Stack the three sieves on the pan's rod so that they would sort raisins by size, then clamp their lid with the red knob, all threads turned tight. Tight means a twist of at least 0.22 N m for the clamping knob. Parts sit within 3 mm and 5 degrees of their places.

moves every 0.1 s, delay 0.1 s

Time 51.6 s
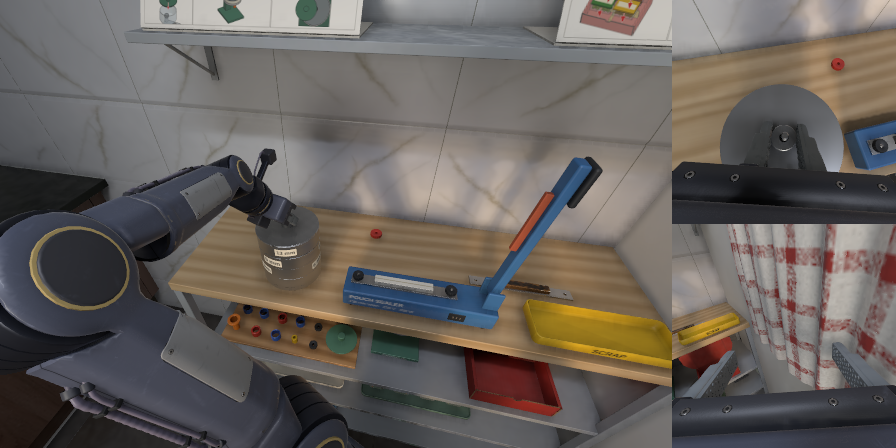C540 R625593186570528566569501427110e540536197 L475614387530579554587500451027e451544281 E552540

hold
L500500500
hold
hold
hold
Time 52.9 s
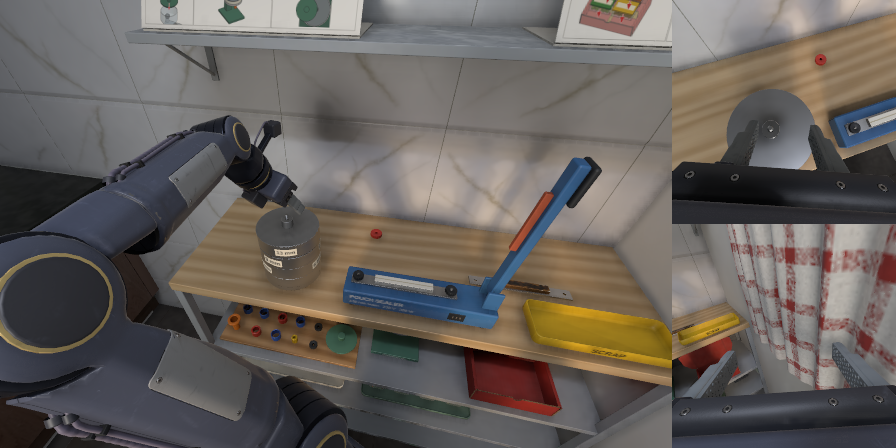C540 R625593186570528566569501427110e540536197 L482599384529585543579504439058e455542282 E552540

L546506528493515510500
L545510528493515510500
L544515528493515510500
L542520526493514510500
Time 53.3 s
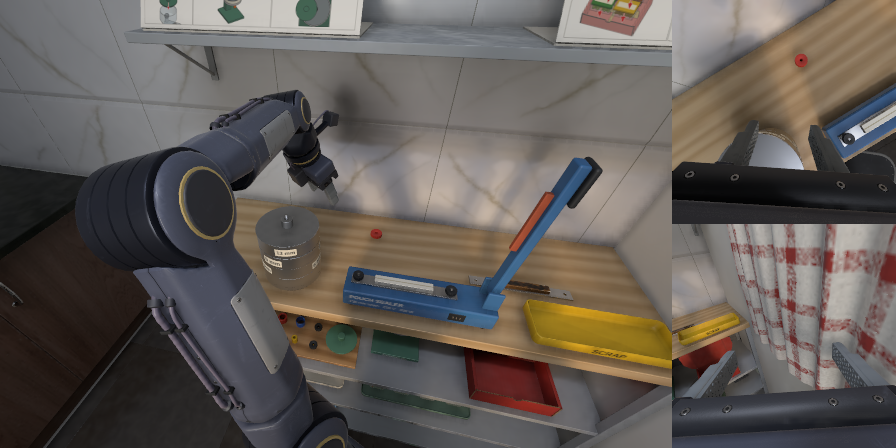C540 R625593186570528566569501427110e540536197 L501603397523593527563507422058e473540304 E552540

L539524525493514509500
L538528524493514509500
L536532523494514509500
L533534522494513509500
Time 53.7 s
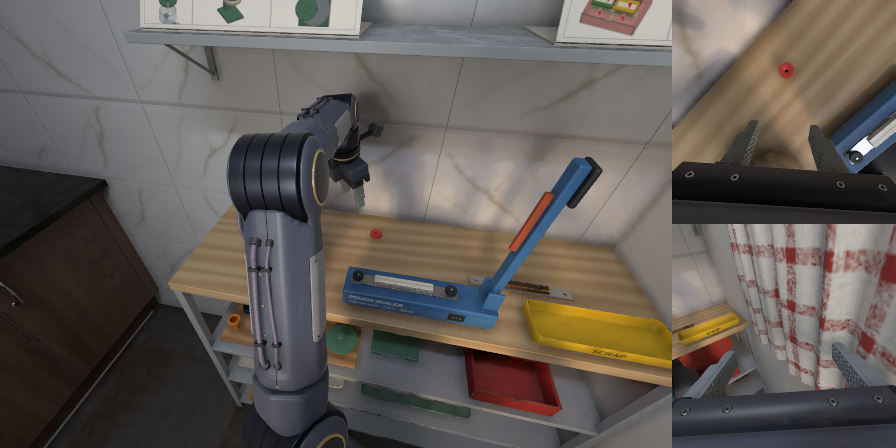C540 R625593186570528566569501427110e540536197 L517615407514598513544506411058e492547323 E552540

L532538521494513508500
L531541520494512508500
L524541516495511508500
L520542512496510506500
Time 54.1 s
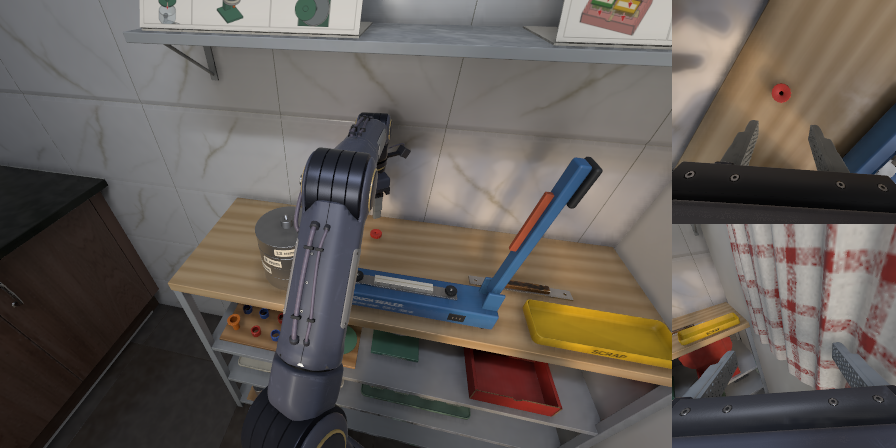C540 R625593186570528566569501427110e540536197 L530632415503600502527501404058e508562340 E552540

L511534507498505503500
L505527503500502501500
L501512501
L500503499
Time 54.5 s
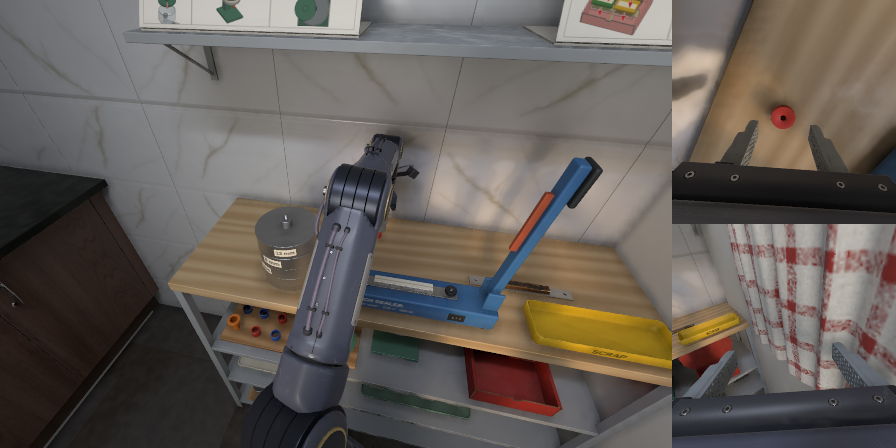C540 R625593186570528566569501427110e540536197 L533644418500600500522500402058e512568344 E552540

L500499499500500500500
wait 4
L499499499
hold
L499498499
hold
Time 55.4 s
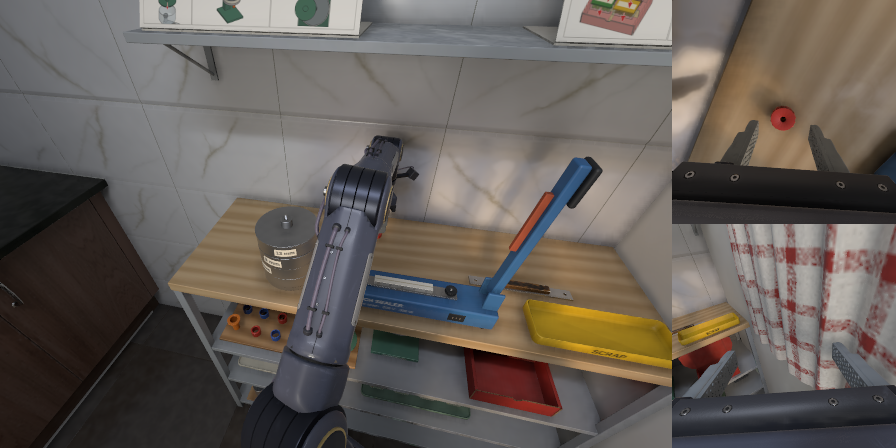C540 R625593186570528566569501427110e540536197 L533644418500600500522500402058e512569344 E552540

hold
hold
L499507499
L499515499
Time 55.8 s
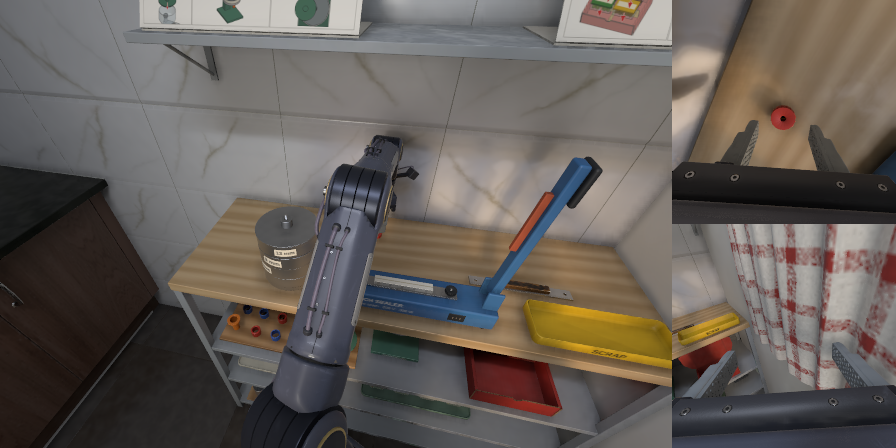C540 R625593186570528566569501427110e540536197 L533644418500600500522500402058e512569344 E552540

L499519499
L499518500
L499516499
L500512499500500500460
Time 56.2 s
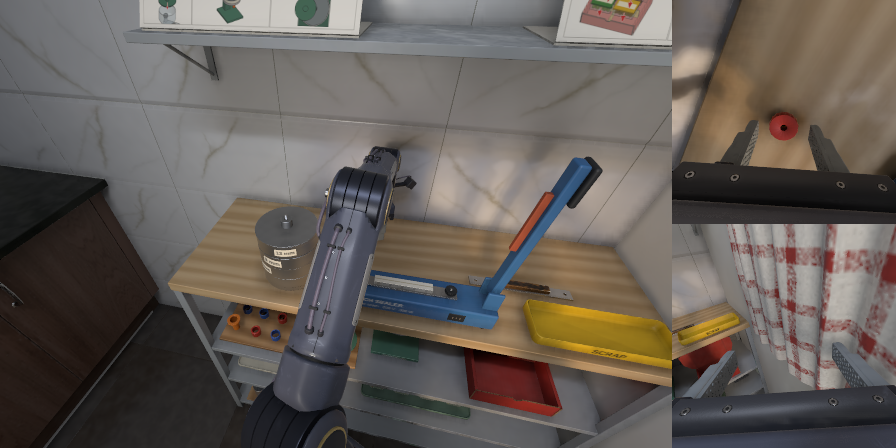C540 R625593186570528566569501427110e540536197 L533653418500600500522500402058e513571346 E552540

L500507500500500500460
L499503500500500500460
L499501499
hold
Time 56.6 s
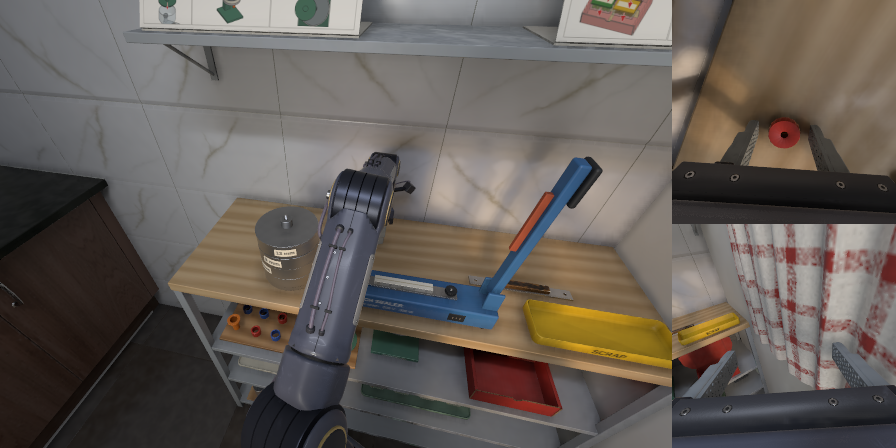C540 R625593186570528566569501427110e540536197 L533655418500600499522500402045e513572346 E552540

L500499499501500500460
L500499499501500500490
L499498499500500500490
L499498500500500500490
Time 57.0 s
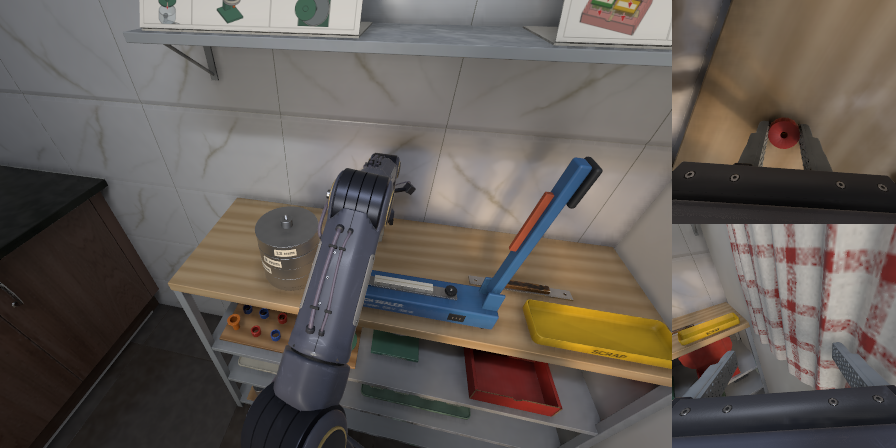C540 R625593186570528566569501427110e540536197 L533655418500600500522500402034e513572346 E552540

hold
hold
hold
L500487499
L499474498500499500500
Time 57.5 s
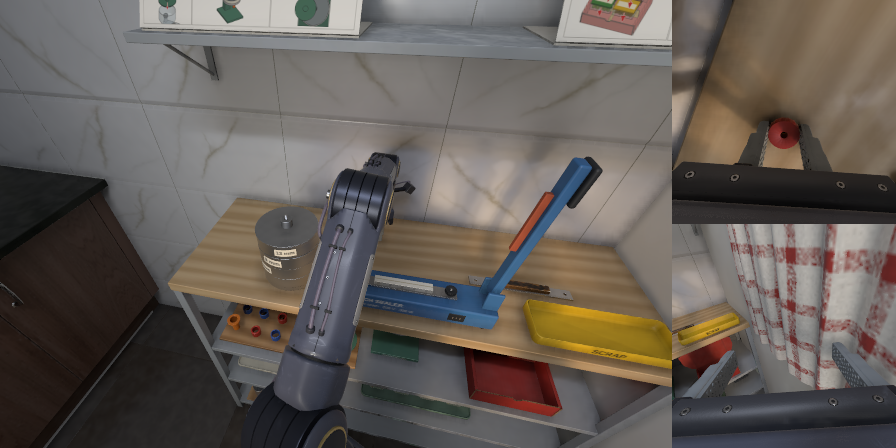C540 R625593186570528566569501427110e540536197 L533655418500600500522500402034e513571346 E552540

L497459497500492500500
L494452495500486500500
L486450491500482500500
L477456485500481500500
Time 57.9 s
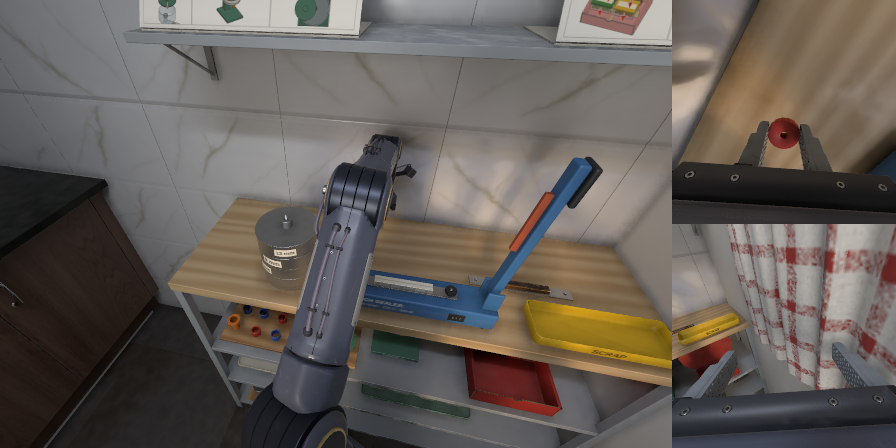C540 R625593186570528566569501427110e540536197 L531637417500600500535500406034e510564341 E552540

L468463479499482500500
L462468476499482500500
L459471474500482500500
L459473473500483500500
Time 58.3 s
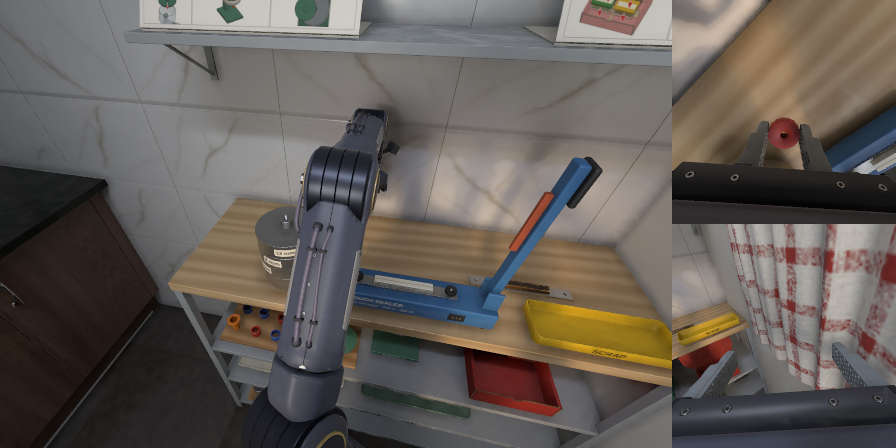C540 R625593186570528566569501427110e540536197 L517622408500600500560500420034e501552330 E552540

L459474473500484500500
L457475473499483500500
L456477471499482500500
L456480471500482501500
